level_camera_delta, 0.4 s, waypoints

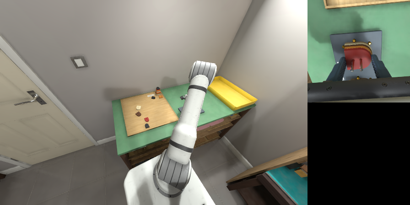R 315 713 646, 0 100 0, -35 0 94, 55. Base. Head -25 45. Camera 1578, 0 71 71, 100 0 0

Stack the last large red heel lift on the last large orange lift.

R500500500500500500512 B500500500 E500500
